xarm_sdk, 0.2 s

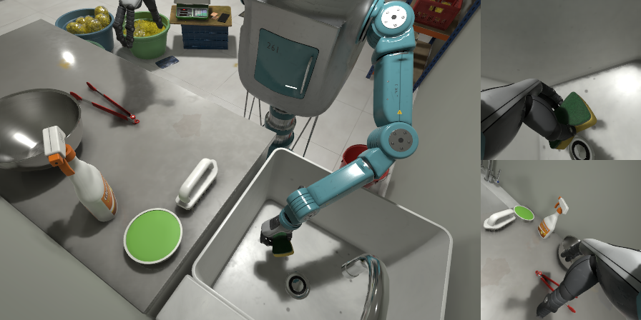R 415 -297 1161, 0 0 -100, 100 0 0, 96, tips 15 -12 123, 21 106 124, 4 106 125. L 524 250 705, -8 38 -92, -52 77 37, 39, tips 15 -17 125, 21 -70 125, 4 -71 126. Camera 861 252 1531, -52 -27 -81, -53 85 6
right.set_servo_cartesian([414.8, -297.1, 1161.2, -180.0, 0.0, 90.0])
right.set_gripper_position(850)
right.move_thumb(15.0, -12.0, 123.1)
right.move_index(21.2, 105.6, 124.3)
right.move_middle(4.0, 106.3, 125.3)
left.set_servo_cartesian([524.3, 250.1, 705.3, 158.2, 8.0, -149.0])
left.set_gripper_position(345)
left.move_thumb(14.9, -16.6, 124.8)
left.move_index(20.7, -70.4, 125.4)
left.move_middle(4.1, -70.8, 126.4)

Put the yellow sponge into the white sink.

right.set_servo_cartesian([415.1, -297.2, 1160.9, -180.0, 0.0, 90.0])
left.set_servo_cartesian([514.4, 240.8, 652.4, 157.3, 8.4, -149.7])
left.set_gripper_position(214)
left.move_thumb(15.0, -24.6, 124.1)
left.move_index(20.6, -66.2, 125.2)
left.move_middle(4.2, -67.0, 125.4)
